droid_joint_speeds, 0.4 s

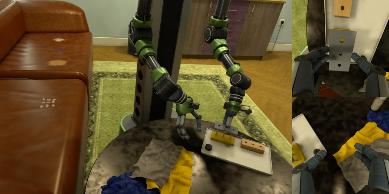R joints 7 -19 98 52 -70 44, 437 -160 634, 57 10 -82, 17 -99 0, 70, tips 0 -44 145, 12 43 146, -12 43 146. L joints -16 -9 86 30 -46 131, 415 86 570, 0 0 -100, 65 -76 0, 53, tips 0 36 145, 12 -35 146, -12 -34 146. Torso joints 540. Base. Camera 1006 -758 1284, -72 44 -53, 47 88 9

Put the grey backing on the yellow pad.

[0.00, 0.00, 0.00, 0.00, 0.00, 0.00, 0.44, 0.000, 0.000, 0.000, 0.000, 0.000, 0.000, 0.000, 0.000, 0.000, 0.00, 0.04, -0.17, 0.07, 0.11, -0.10, 0.69, 0.000, 0.000, 0.000, 0.000, 0.000, 0.000, 0.000, 0.000, 0.000, 0.000, 0.000, 0.000, 0.000]
